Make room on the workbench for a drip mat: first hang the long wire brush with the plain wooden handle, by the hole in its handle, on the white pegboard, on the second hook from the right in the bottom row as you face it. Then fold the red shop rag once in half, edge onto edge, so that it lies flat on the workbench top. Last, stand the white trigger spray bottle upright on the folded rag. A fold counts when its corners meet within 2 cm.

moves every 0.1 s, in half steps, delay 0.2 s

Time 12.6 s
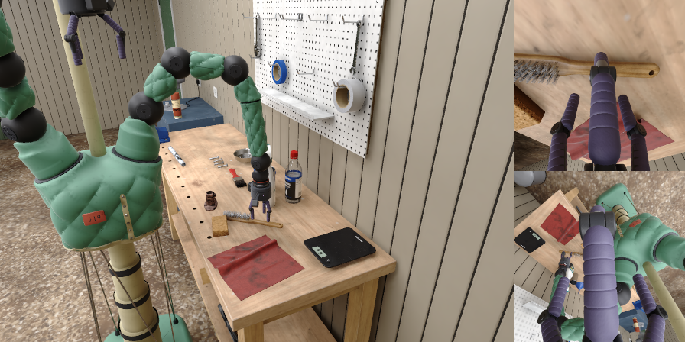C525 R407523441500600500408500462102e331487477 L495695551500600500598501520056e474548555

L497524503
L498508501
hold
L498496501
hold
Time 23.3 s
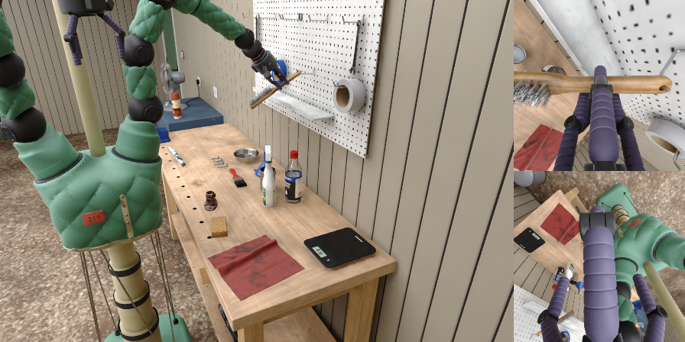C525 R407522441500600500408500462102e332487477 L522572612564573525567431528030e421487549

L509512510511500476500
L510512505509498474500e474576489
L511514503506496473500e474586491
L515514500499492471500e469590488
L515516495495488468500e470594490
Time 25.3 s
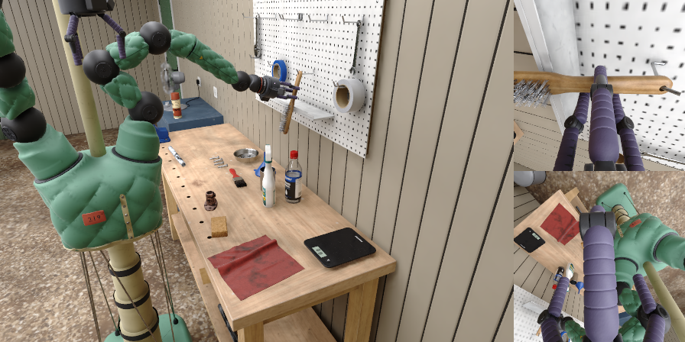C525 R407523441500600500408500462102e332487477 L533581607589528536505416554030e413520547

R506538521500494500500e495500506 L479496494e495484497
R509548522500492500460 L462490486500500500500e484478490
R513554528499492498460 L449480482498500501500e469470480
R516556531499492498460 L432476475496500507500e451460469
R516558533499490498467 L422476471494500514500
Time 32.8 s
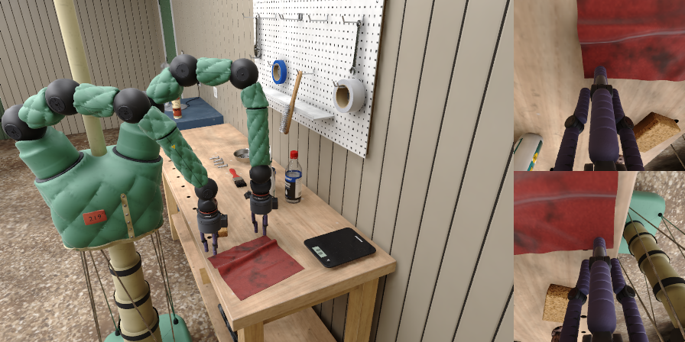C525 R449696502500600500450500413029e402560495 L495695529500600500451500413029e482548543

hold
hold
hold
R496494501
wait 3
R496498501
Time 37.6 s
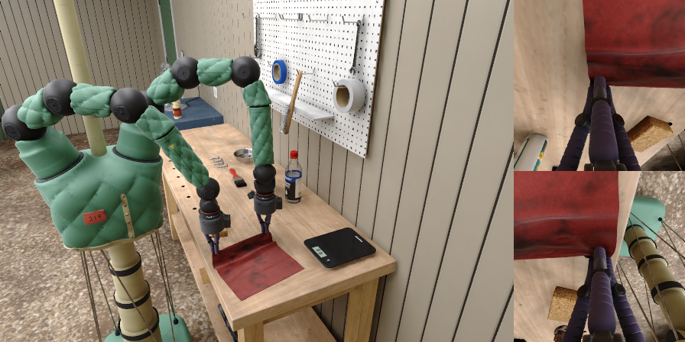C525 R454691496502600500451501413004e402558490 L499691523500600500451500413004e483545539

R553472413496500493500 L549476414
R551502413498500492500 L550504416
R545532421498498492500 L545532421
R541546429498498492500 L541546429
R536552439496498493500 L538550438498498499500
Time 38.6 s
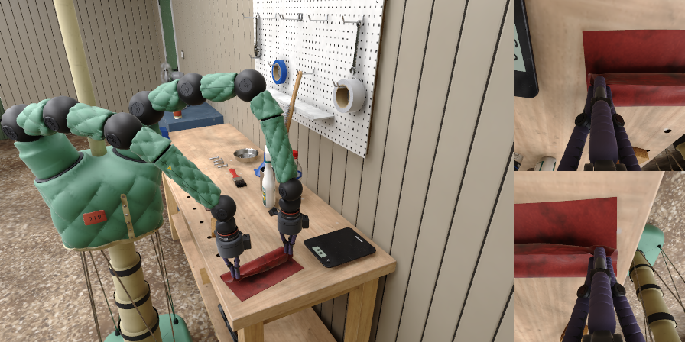C525 R473693463511599497453502412004e401574475 L518694491499600500453499412004e487555520

R509522481 L509522483
R502508493
hold
hold
hold
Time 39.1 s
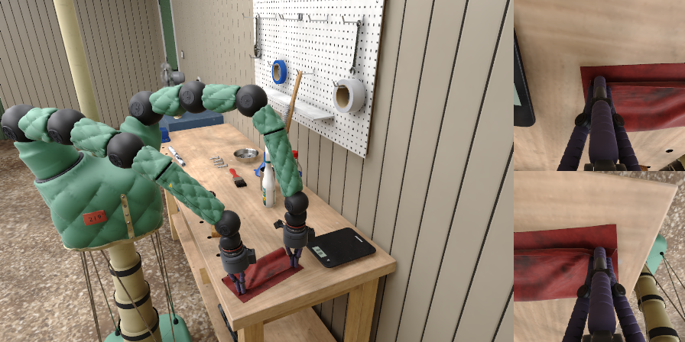C525 R477701457513599496453503412004e401586473 L522701485500600500453499412004e488564515

R486464517 L487464519
R475430535 L474432539502498499500
R463404557500498500500 L461410564
R451404573 L447412581
R448414576 L445420586
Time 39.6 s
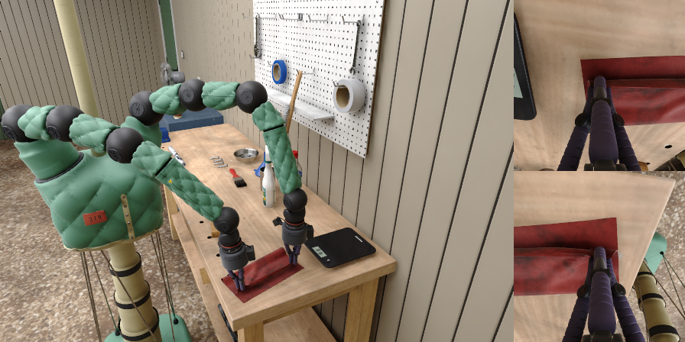C525 R476696459513599496453503412004e401579473 L521697488500600500453500412004e487559517

R454420568 L449428578
R468436547501498504500 L463442557500498500500
R482452524 L476460532
R501476496 L497478503
R515496473 L513498479501498502500
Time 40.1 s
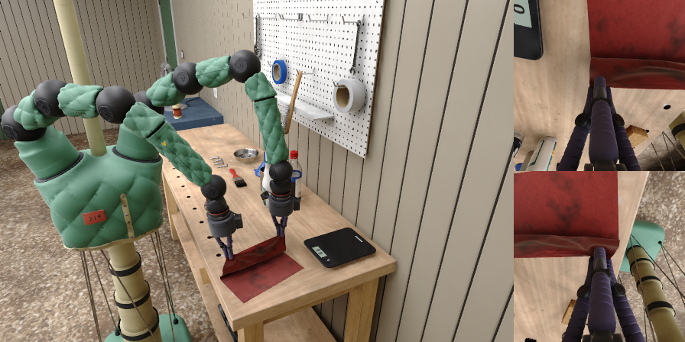C525 R467678474513599496454502411004e398554479 L511680504500600500454500411004e483539528

R529532451501500502500 L530526453
R541560435 L541554435
R543584428 L546574425
R543592428500498500500 L543580428499498498500
R536586441 L536576441
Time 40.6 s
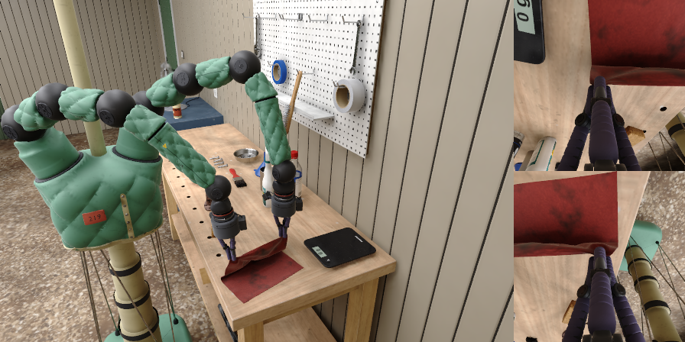C525 R471680468511599497455502411004e399560476 L514682499499600500455500411004e484543525

R526576454 L526566454
R517554472498498499500 L517548472
R507534483 L508530485499498498500
R502514493 L503512495
hold
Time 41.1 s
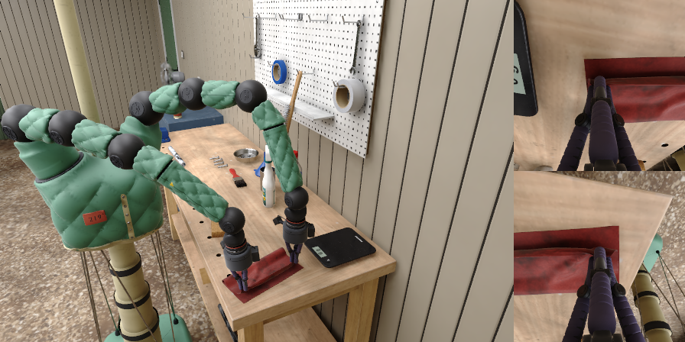C525 R479698456510599498456503410004e401589474 L522698486499600500456500410004e487562516

R494498502500500500500 L498498501
hold
R494496502
hold
hold
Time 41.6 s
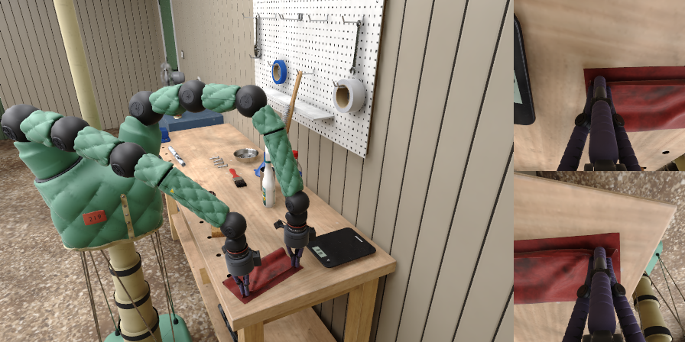C525 R480700455510599497456502410004e400594475 L523701485500600500456500410004e487564515

hold
R492496502 L498494501
hold
R492494502
R492494502
hold
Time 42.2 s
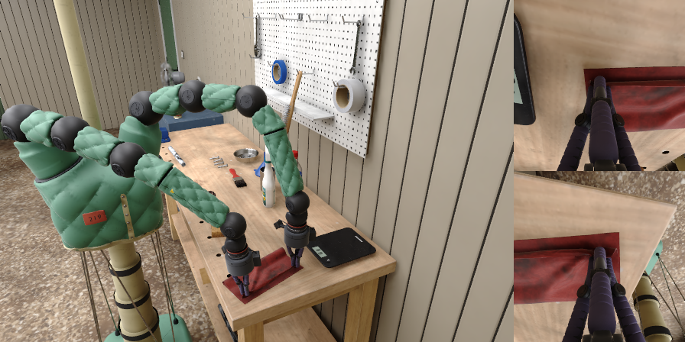C525 R480701455510599497456502410004e400594475 L523701485500600500456500410004e487564515

hold
hold
R496496501500500500518 L499496502500500500518
hold
hold
R494494502
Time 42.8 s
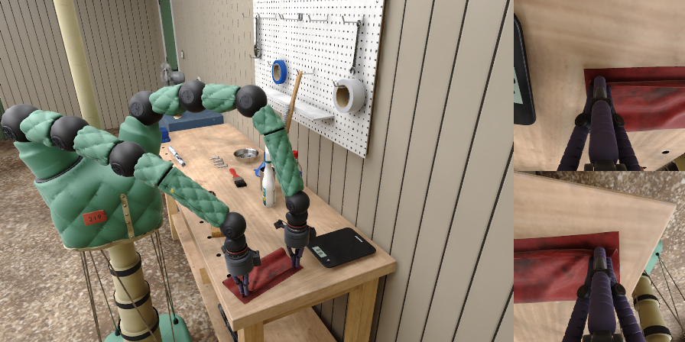C525 R479700455510599498456502410004e400593475 L523700485500600500456500410004e487564515

L496496501
hold
R494490502 L494490502
R493478504 L493480504
R492464507500500500510 L494466506500500500511
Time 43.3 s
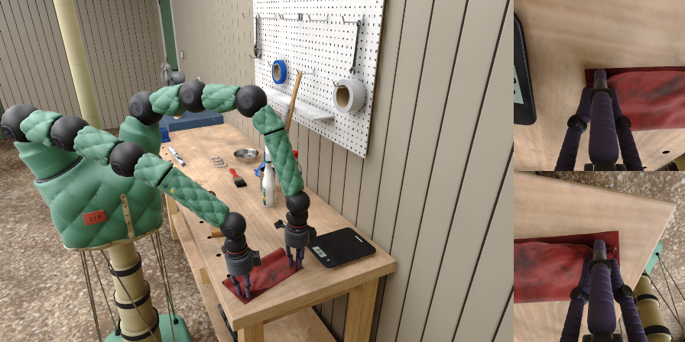C525 R479700455510599498456502410023e400593475 L523700485500600500456500410022e487564515

R492454507 L494454506
R492442507500500500540 L494440506500500500540
R488426510500500500540 L488424508500500500540
R483414513500500500540 L483414512500500500540
R478410517500500500529 L478412517500500500540
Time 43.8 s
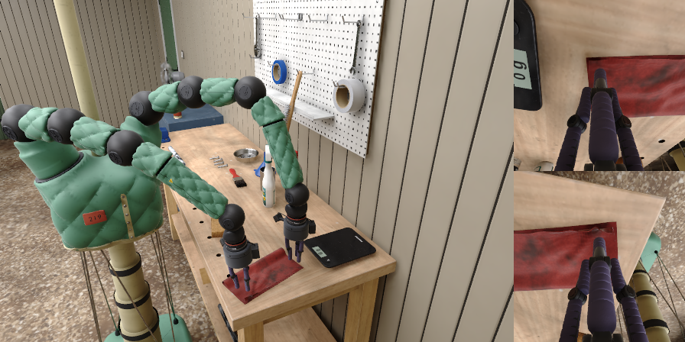C525 R479693456510599497456502410036e401584473 L522692486500600500456500410027e487558517

R476420518 L479420519
R479436515 L482436516
R486456510 L486456510
L492476507
hold
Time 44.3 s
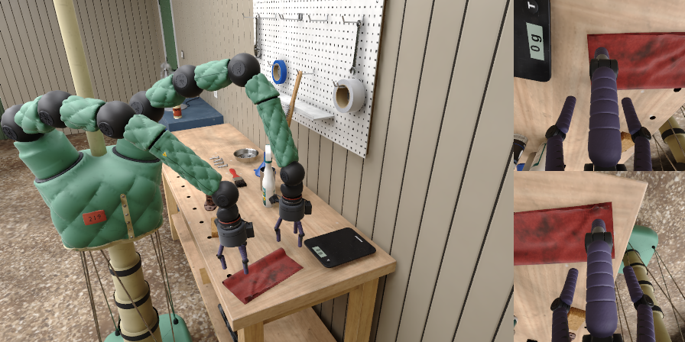C525 R475676459510599497456502410073e399564472 L519676489500600500456500410074e483542521

hold
hold
R494496502
R492492502 L495486506501496498500
R486486502 L496466514503490495500
R480478502 L494440527504480493500
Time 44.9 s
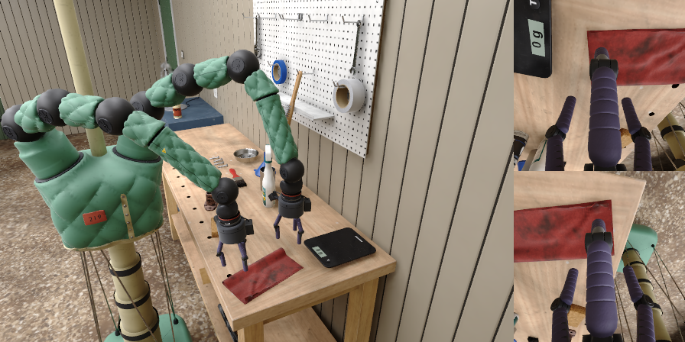C525 R475675459510599497456502410073e399561472 L519675490500600500456500410074e482539522

R473470502 L491414540506470492500
R467464502 L490396549505462490500
R461458502 L491388553507458489500
R455454503 L491386553507456488500
R452452502 L491386553509456487500
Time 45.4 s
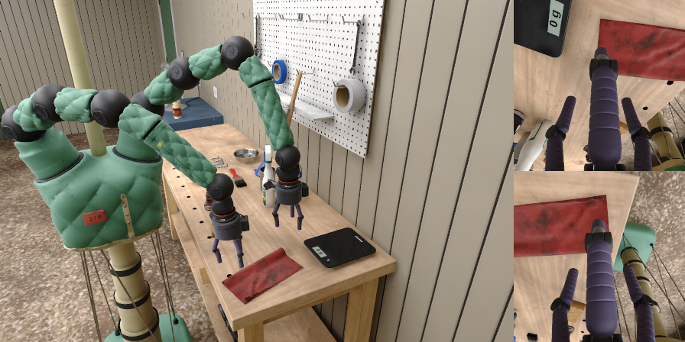C525 R471671459510599497456502410073e397555471 L518662496505600503471504404074e477528526

R449452503 L492390555509458487500
R446454502 L490394557509458489500e454432533
R444458502 L491404559509458489500
R442460503501500502500 L490418562509458489500
R440464504501500502529 L489436566509458489500
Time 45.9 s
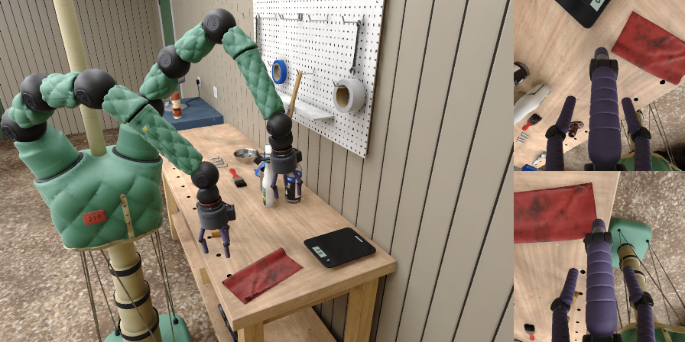C525 R461661460510599497456502410073e390541470 L517638507512599511504511401074e465510534

R439466504501500504500 L487454573507456488500
R437472505 L487472579507456488500
R437476505501500504500 L485488582509458487500
R434480503 L486498584509458489500
R432484502501500504500e473468487 L486502584509458489500
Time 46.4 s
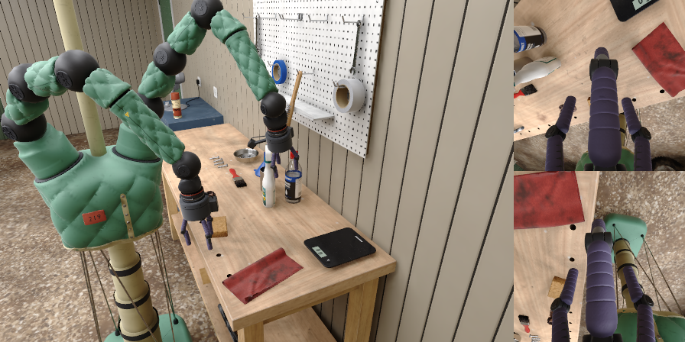C525 R449654460509600498456502410075e383530468 L515626522516597521537514408074e456501541

R432486502501500504500e471468488 L486502586509458487500
R432488504501500504500e474474489 L484502586509458487500
R430490505499500504500e474474491 L483504587509458487500
R430492505501500504500e474480489 L484502586509456487500
R430494503502500506500 L484502586509458487500
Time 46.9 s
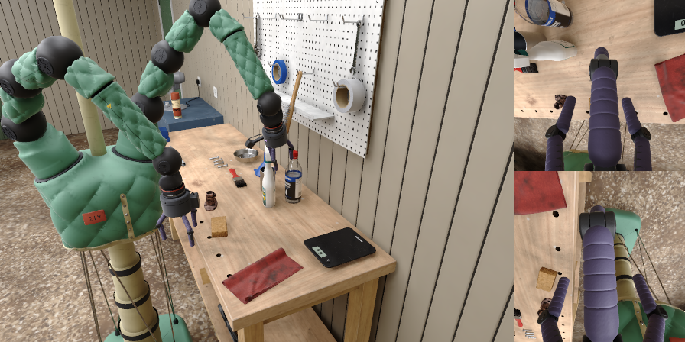C525 R435651461507600499456502410102e375522466 L513626540516593532565514425074e454500546

R432494502 L484502586509458487500
R432494504501500504500 L484502584509458487500
R432494504501500504500 L484502586509458487500
R432494504 L484502586509458487500
R434494503501500504500 L484504586507458488500
